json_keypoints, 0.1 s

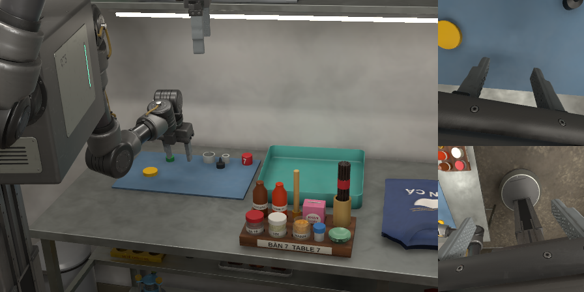R 385 33 657, 0 0 -100, 0 -100 0, 110. L 216 652 100, 6 20 -98, 96 -29 0, 60. Base. Camera 531 -1203 1004, -9 90 -42, 100 8 -5
{"right": {"points": [385.1, 32.8, 776.5, 385.1, 97.7, 656.5, 385.0, -32.3, 656.6]}, "left": {"points": [208.6, 627.8, 217.6, 254.2, 640.9, 100.4, 177.7, 663.7, 100.4]}, "base": [0.0, 0.0, 0.000]}

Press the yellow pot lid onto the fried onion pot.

{"right": {"points": [385.1, 32.9, 776.5, 385.1, 97.8, 656.5, 385.0, -32.2, 656.6]}, "left": {"points": [162.8, 655.6, 200.2, 205.7, 671.0, 82.2, 127.1, 684.8, 82.4]}, "base": [0.2, 0.0, 0.000]}
